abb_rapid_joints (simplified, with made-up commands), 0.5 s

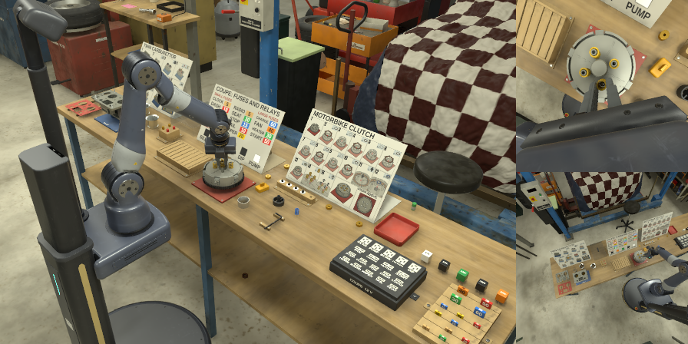R joints 14 23 106 25 43 -76, 461 -31 128, 24 24 -94, 70 -71 0, 18. Torso joints 528. Base. Camera -565 -1216 1099, 60 58 -55, 70 -72 0
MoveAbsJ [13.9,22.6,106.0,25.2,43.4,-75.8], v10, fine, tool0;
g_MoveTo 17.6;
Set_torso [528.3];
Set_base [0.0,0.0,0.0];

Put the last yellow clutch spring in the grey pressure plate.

MoveAbsJ [14.0,24.1,106.7,26.3,41.4,-77.4], v30, fine, tool0;
g_MoveTo 0.3;
Set_base [-0.1,-0.1,0.0];
